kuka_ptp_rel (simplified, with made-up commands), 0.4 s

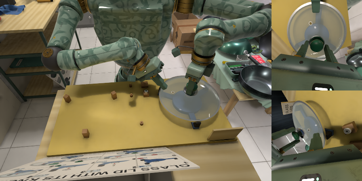R joints 79 12 -84 115 -152 70 -79, 410 149 87, 22 68 -70, -20 -67 -71, 0. L joints 102 59 -86 122 129 -115 -19, 439 251 122, 0 0 -100, -86 51 0, 53. Torso joints 235. Base. Camera 885 71 573, -67 -5 -74, -6 100 -2

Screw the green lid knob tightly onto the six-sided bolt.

R: GRIP(0.4)
L: PTP_REL {A1 6.28, A2 -0.26, A3 -7.58, A4 -0.22, A5 -0.81, A6 4.86, A7 45.54}
